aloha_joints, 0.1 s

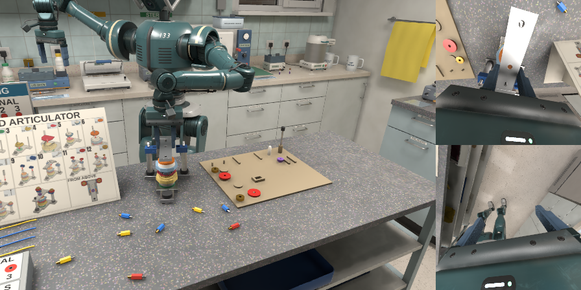R joints -23 123 37 114 -58 86 -140, 375 -300 341, 0 0 -100, 0 -100 0, 110. L joints 74 50 -71 87 -100 96 66, 514 300 162, -1 0 -100, 52 -85 0, 37. Torso joints 502. Base. Camera 1299 813 600, -83 -35 -43, -40 92 3
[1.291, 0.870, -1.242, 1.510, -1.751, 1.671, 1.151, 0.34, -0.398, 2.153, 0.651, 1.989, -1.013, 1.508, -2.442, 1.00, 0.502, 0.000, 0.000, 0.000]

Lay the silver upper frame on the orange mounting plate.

[1.285, 0.870, -1.244, 1.509, -1.754, 1.665, 1.150, 0.00, -0.398, 2.153, 0.651, 1.989, -1.013, 1.508, -2.442, 1.00, 0.502, 0.000, 0.000, 0.000]
